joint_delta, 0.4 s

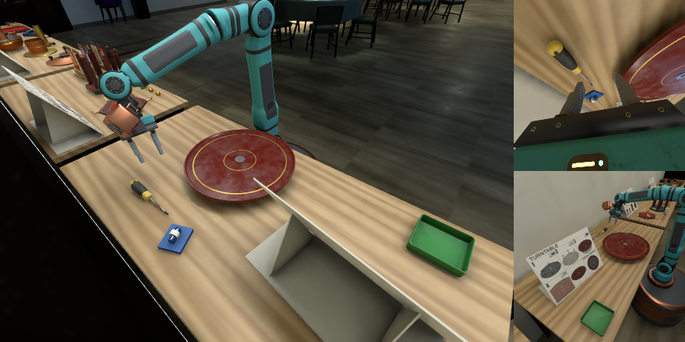R joints 0 1 106 29 76 -100, 651 101 118, -1 47 -88, -100 -3 0, 55. Base. Camera 775 813 603, -46 -58 -67, -77 64 -2

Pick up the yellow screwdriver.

R489569451504476499500 B500500500
